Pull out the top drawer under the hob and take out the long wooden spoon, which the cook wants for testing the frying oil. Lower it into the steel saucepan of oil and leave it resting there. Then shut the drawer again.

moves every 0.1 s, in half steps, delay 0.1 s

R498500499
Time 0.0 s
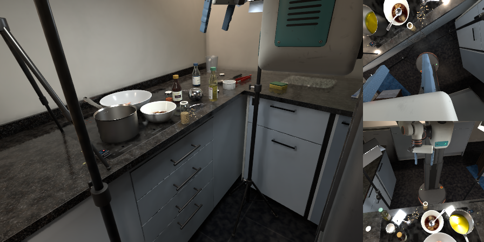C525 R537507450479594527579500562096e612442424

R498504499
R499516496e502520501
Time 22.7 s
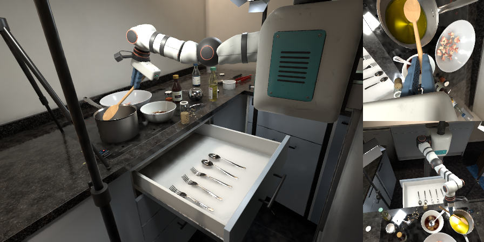C525 R444558461460590518430458558010e521522414

R500548494
R501536496
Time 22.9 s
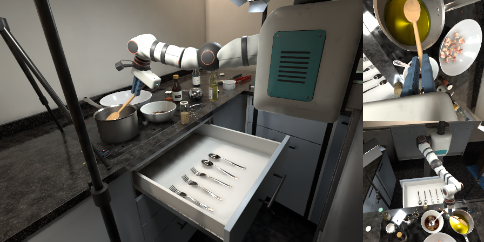C525 R444565460460590518430458558010e521525413

R501530496
R501526496
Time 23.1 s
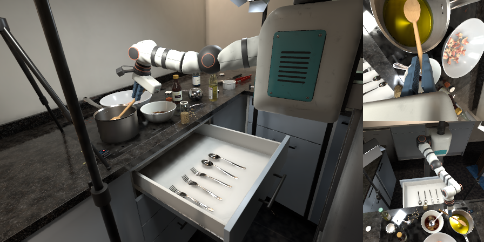C525 R444570460460590518430458558010e521527413

R501522496500500500520
R501512496
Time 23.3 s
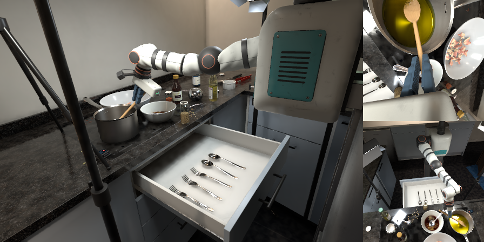C525 R444573460460590518430458558010e521528413

hold
hold
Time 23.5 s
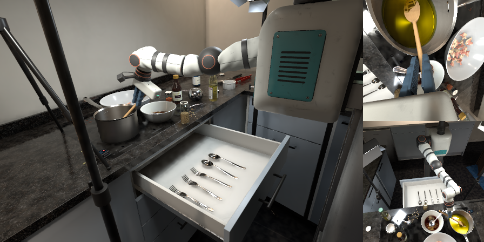C525 R443575460460590518430458558021e521528413

hold
hold
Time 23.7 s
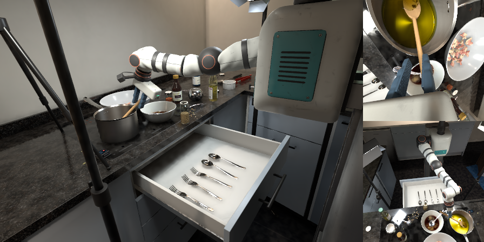C525 R443575460460590518430458558030e521528413

R501500498
hold
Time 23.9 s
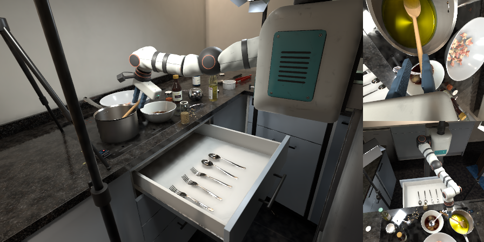C525 R443575460460590518430458558030e521528413

hold
hold
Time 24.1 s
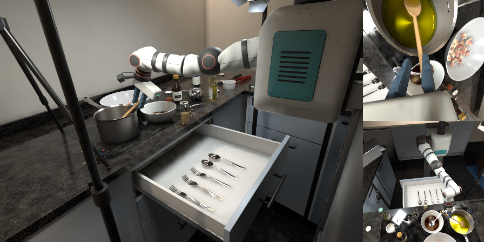C525 R443575460460590518430458558030e521528413

hold
R503476497
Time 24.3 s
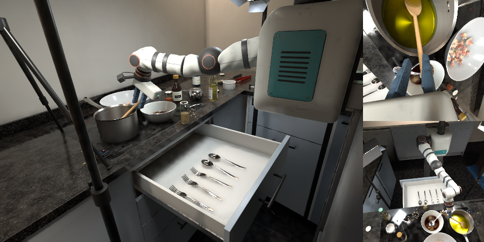C525 R443575460460590518430458558030e521528413

R508452498499500498500
R518436497498500499500
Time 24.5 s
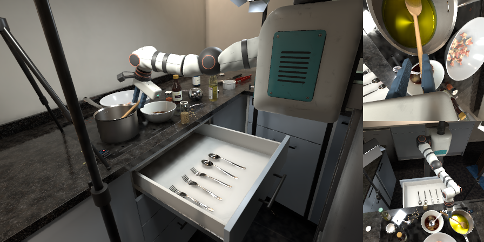C525 R444573460460590518430458558030e521528412

R531428499496500501469
R551432501497498503500
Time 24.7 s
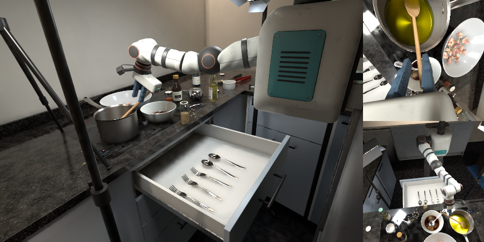C525 R445566460461590517430459558030e521528412

R568442504499498504500
R583468506502500506500
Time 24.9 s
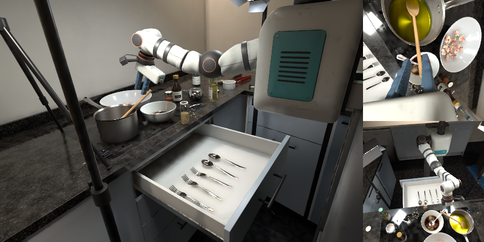C525 R450558460459590516430458558030e523532413

R592494506502500508500
R596520506504500507500
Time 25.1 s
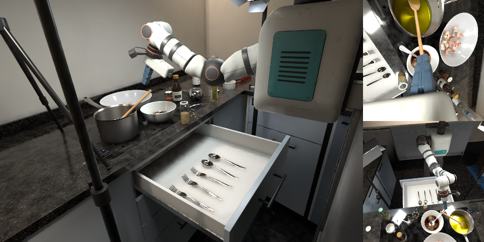C525 R459554461457589516431456558000e525539412

R598542506506502505500
R595554503506504505500
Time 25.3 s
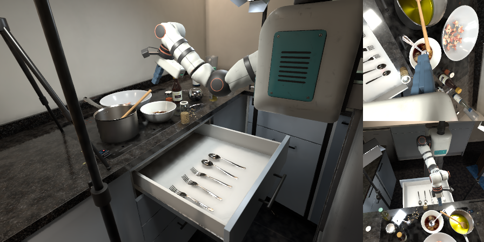C525 R470556462454587517433453557000e530548411

R592560499507504502500
R593562495506502498500
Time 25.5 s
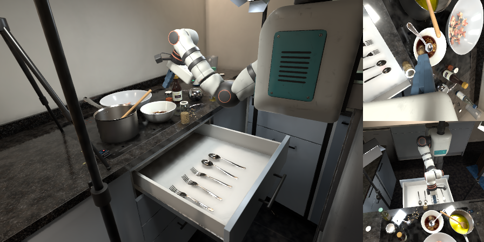C525 R480561463452585520435450557000e536557409

R593562491505502496500
R594560486502504493500
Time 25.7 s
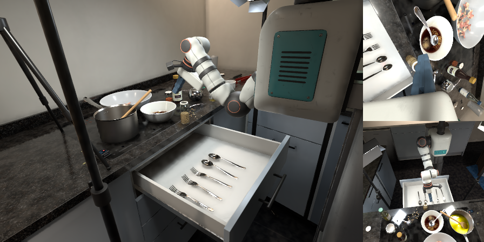C525 R490568463452585522435448556000e544565407

R595560482501504489500
R596560479500502485500
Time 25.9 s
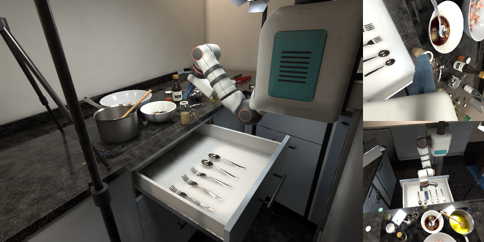C525 R501575461454585524435449556000e553571404

R596560477497502484500
R597560475496504480500
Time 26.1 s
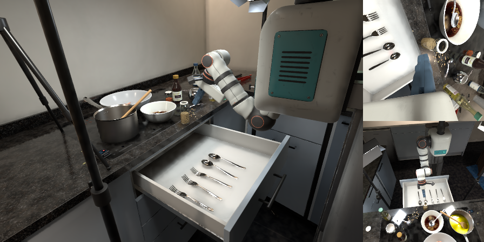C525 R511581459458587525433452557000e563576402

R598558470496504478500
R596556467495502476500
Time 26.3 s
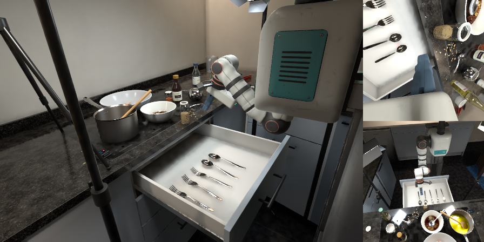C525 R522588457464590524431457558000e575578400

R596556465494502473500
R597554462493502471500
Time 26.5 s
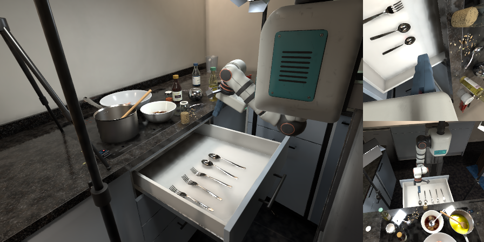C525 R533594454472593523428464559000e586579398

R597552460493502469500
R597550456492504467500
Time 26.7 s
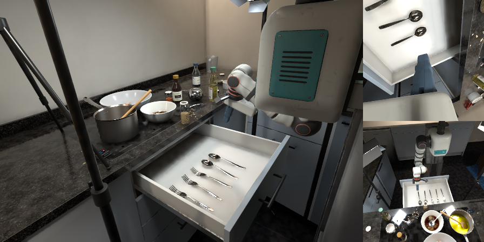C525 R544600450482596521425473561000e596578396

R596546452492504467500
R594542446492502467500
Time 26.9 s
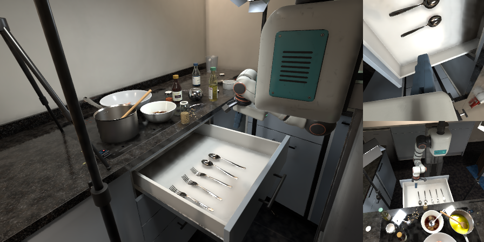C525 R555606445494598518423484562000e603576392

R595538442490502467500
R593532436490504467500
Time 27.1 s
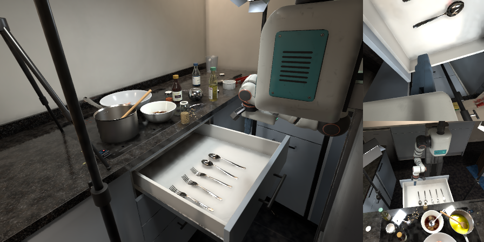C525 R566610440506599515422495563000e608574386

R592526430489504470500
R586524424488502474500
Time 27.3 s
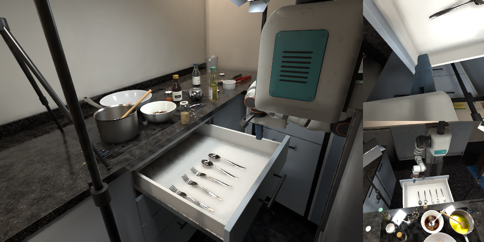C525 R576614433518598512423506564000e612571379

R575526423488502483500
R551534428489502497500
